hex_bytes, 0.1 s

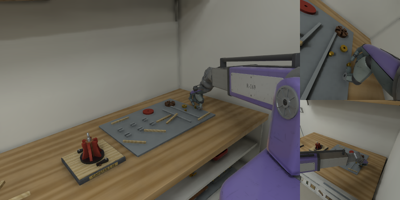R 211 484 1055, -1 100 -1, -39 0 92, 8, tips 18 29 104, 18 67 105, 7 37 86, -8 31 78, -18 32 70. Base. Camera 498, -3 37 93, 100 7 0

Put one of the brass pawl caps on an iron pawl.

7FF7FD828800800800EAC800800800800800800800800800800800800800800800800800800
